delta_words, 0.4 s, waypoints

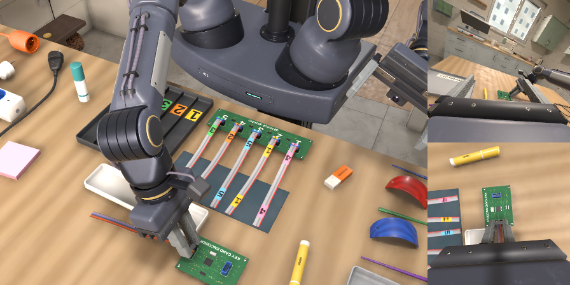R -41 622 387, 32 93 -17, -47 0 -88, 16. L 252 423 476, -61 7 -79, -76 -33 56, 110. Camera 653, 0 71 70, 100 0 0

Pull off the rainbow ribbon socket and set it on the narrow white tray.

R left 15 up 143 away 21 cw 1 close 16 L right 0 tipaway 0
